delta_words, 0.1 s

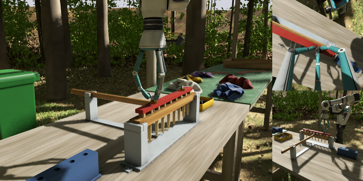R 52 179 744, 0 100 0, -63 0 -78, 21, tips 0 -17 199, 16 9 199, -13 9 199. Base. Camera 369, 0 21 98, 100 1 0

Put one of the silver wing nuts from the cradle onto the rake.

R left 1 up 3 away 1 open 18t500489500i509505500m485503499 B500500500
